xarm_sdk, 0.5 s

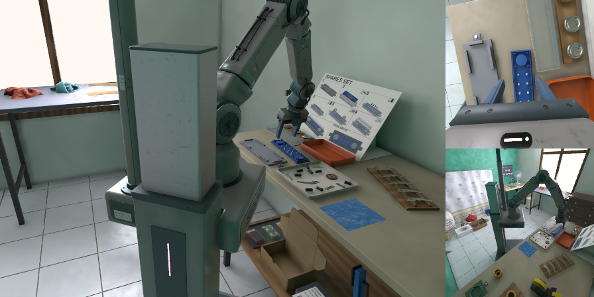R 570 -131 70, 26 21 -94, 62 -79 0, 65. Base. Camera -671 -270 533, 87 29 -40, 33 -95 2
arm.set_servo_cartesian([569.8, -130.8, 70.0, -179.9, -19.4, 38.0])
arm.set_gripper_position(502)
base.move(0.0, 0.0, 0.0)

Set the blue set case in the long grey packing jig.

arm.set_servo_cartesian([557.1, -147.6, 45.4, -179.9, -19.4, 37.5])
arm.set_gripper_position(448)
